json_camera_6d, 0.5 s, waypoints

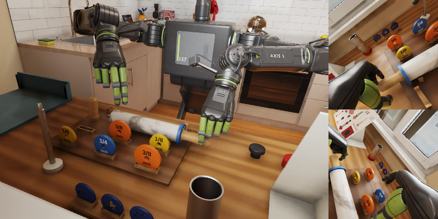R -118 -39 585, 2 95 30, 27 29 -92, 89, tips 15 -5 125, 24 99 126, 6 99 125, -10 40 66, -22 39 60. L 109 71 607, -13 87 48, 37 -41 84, 30, tips 15 -16 124, 15 -77 125, 6 -44 75, -10 -40 66, -21 -39 60. Camera 378, 4 -90 -44
{"right": {"position": [-0.118, -0.039, 0.585], "rotation": [0.964, -0.096, 0.248, 0.265, 0.288, -0.920], "gripper": 0.089, "thumb": [0.015, -0.005, 0.125], "index": [0.024, 0.099, 0.126], "middle": [0.006, 0.099, 0.125], "ring": [-0.010, 0.040, 0.066], "little": [-0.022, 0.039, 0.060]}, "left": {"position": [0.109, 0.071, 0.607], "rotation": [-0.921, -0.286, 0.265, 0.368, -0.406, 0.837], "gripper": 0.030, "thumb": [0.015, -0.016, 0.124], "index": [0.015, -0.077, 0.125], "middle": [0.006, -0.044, 0.075], "ring": [-0.010, -0.040, 0.066], "little": [-0.021, -0.039, 0.060]}}

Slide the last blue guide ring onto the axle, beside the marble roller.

{"right": {"position": [-0.133, -0.033, 0.558], "rotation": [0.808, -0.063, 0.586, 0.583, 0.236, -0.778], "gripper": 0.089, "thumb": [0.015, -0.005, 0.125], "index": [0.024, 0.099, 0.126], "middle": [0.006, 0.099, 0.126], "ring": [-0.010, 0.040, 0.066], "little": [-0.021, 0.039, 0.060]}, "left": {"position": [0.109, 0.071, 0.607], "rotation": [-0.919, -0.296, 0.261, 0.367, -0.396, 0.842], "gripper": 0.030, "thumb": [0.015, -0.015, 0.124], "index": [0.015, -0.078, 0.125], "middle": [0.006, -0.044, 0.075], "ring": [-0.010, -0.039, 0.066], "little": [-0.021, -0.039, 0.059]}}
